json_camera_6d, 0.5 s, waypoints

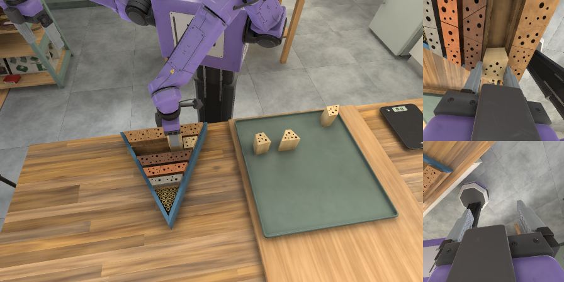R -522 -313 739, 0 56 83, -96 -24 17, 94. L -125 -16 812, 0 56 83, -15 -82 55, 45. Base. Camera 787, 0 -56 -83
{"right": {"position": [-0.522, -0.313, 0.739], "rotation": [-0.296, 0.790, -0.536, -0.955, -0.244, 0.169], "gripper": 0.094}, "left": {"position": [-0.125, -0.016, 0.812], "rotation": [-0.989, 0.121, -0.082, -0.146, -0.820, 0.553], "gripper": 0.045}, "base": [0.000, 0.000, 0.000]}

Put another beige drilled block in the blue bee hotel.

{"right": {"position": [-0.522, -0.313, 0.740], "rotation": [-0.296, 0.790, -0.536, -0.955, -0.244, 0.169], "gripper": 0.094}, "left": {"position": [-0.121, 0.002, 0.839], "rotation": [-0.989, 0.120, -0.083, -0.146, -0.820, 0.554], "gripper": 0.035}, "base": [0.000, 0.000, 0.000]}
